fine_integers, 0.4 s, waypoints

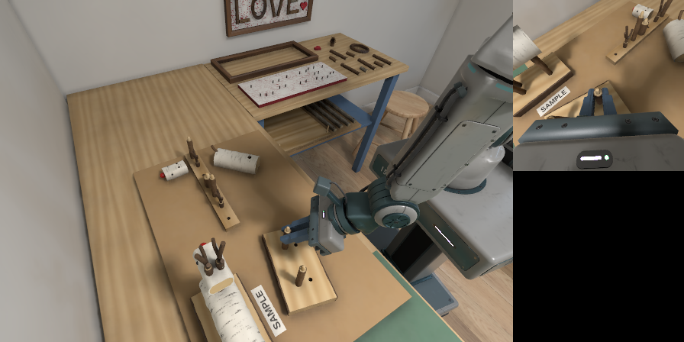R 490 20 102, 63 -35 -69, -49 -87 0, 13. Camera 656 283 619, -23 -65 -72, -94 33 1
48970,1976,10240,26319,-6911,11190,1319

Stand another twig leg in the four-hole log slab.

49000,1998,9606,26321,-6881,11088,46
